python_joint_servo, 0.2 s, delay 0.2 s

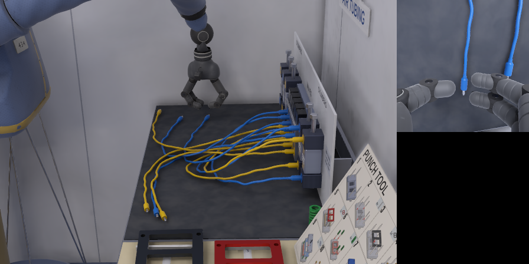R joints 114 0 -124 100 -52 17 26, 696 166 57, 2 3 -100, -96 29 -1, 21, tips 0 -22 158, 15 21 160, -15 21 160. Torso joints 648. Base. Camera 774 -1792 821, -5 91 -40, 100 4 -3
arm.servo_j([1.990, 0.002, -2.155, 1.739, -0.905, 0.294, 0.450])
arm.gripper.move(0.021)
arm.move_thumb(0.000, -0.022, 0.158)
arm.move_index(0.015, 0.021, 0.160)
arm.move_middle(-0.015, 0.021, 0.160)
torso.move(0.648)
base.move(0.000, 0.000, 0.000)

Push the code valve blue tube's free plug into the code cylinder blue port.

arm.servo_j([1.961, -0.006, -2.161, 1.738, -0.898, 0.264, 0.457])
arm.move_middle(-0.015, 0.022, 0.160)
